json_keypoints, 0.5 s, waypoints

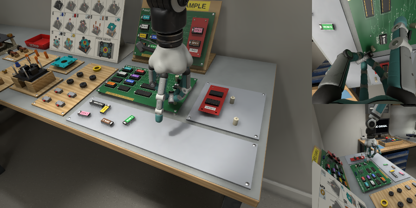R 582 61 64, 0 -1 -100, 69 -73 0, 13, tips 0 -15 146, 100 -33 140, 8 12 146, -8 12 146, -90 -29 145. Camera 269 -257 406, 48 60 -64, 74 -67 -7
{"arm": {"points": [581.6, 61.5, 184.1, 570.3, 72.9, 64.1, 593.0, 48.8, 64.2], "thumb": [0.0, -14.8, 146.2], "index": [100.3, -32.8, 139.7], "middle": [8.2, 11.7, 146.0], "ring": [-8.4, 11.9, 145.8], "little": [-90.2, -29.5, 144.7]}}

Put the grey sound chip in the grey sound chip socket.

{"arm": {"points": [606.3, 172.6, 182.3, 596.2, 171.3, 62.3, 616.6, 173.7, 62.3], "thumb": [0.0, -6.5, 141.4], "index": [100.5, -32.7, 139.7], "middle": [6.0, 6.1, 143.7], "ring": [-5.2, 5.8, 142.4], "little": [-89.4, -29.3, 145.0]}}
